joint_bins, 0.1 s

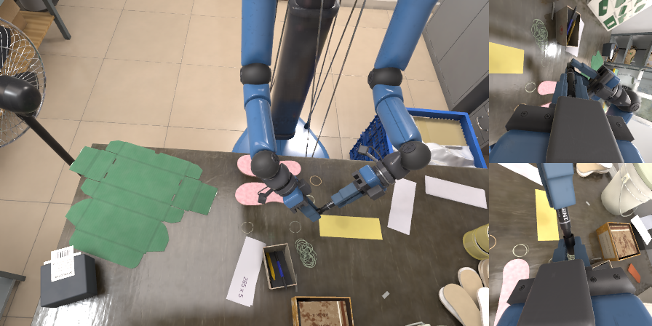R joints -4 13 84 45 -70 -102, 601 -32 151, 38 69 -61, 87 -3 50, 18. L joints -3 12 94 45 -79 13, 578 30 196, 33 -72 -61, -2 -65 76, 16. Torso joints 715. Base. Camera 882 -271 973, -47 4 -88, -1 100 5

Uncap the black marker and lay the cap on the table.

128 128 128 128 128 128 0 131 127 133 129 124 129 0 128 128 128 128
